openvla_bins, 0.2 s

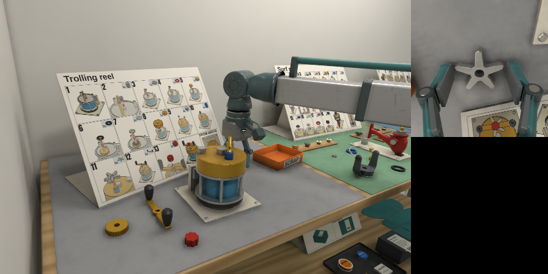R 83 80 783, -3 95 32, -87 13 -48, 64. Base. Camera 336, 3 -95 -32

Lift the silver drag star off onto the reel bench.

128 128 128 128 128 128 177 128 128 128
